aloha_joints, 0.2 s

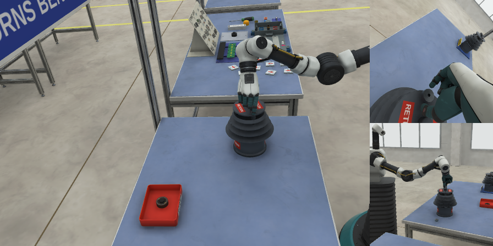R joints 64 24 59 51 -108 -61, 609 -342 225, 0 0 -100, 46 89 0, 22, tips 15 21 124, 15 73 125, 7 44 74, -9 40 66, -21 39 60. Torso joints 348. Base. Camera 1152 620 923, -22 -80 -56, -93 34 -12
[1.109, 0.412, 1.030, 0.891, -1.879, -1.056, 0.23, 0.015, 0.021, 0.124, 0.015, 0.073, 0.125, 0.007, 0.044, 0.074, -0.009, 0.040, 0.066, -0.021, 0.039, 0.060, 0.348, 0.000, 0.000, 0.000]

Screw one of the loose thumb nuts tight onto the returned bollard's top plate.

[1.110, 0.412, 1.026, 0.890, -1.881, -1.059, 0.23, 0.015, 0.021, 0.124, 0.015, 0.073, 0.125, 0.007, 0.044, 0.074, -0.009, 0.040, 0.066, -0.021, 0.039, 0.060, 0.348, 0.000, 0.000, 0.000]
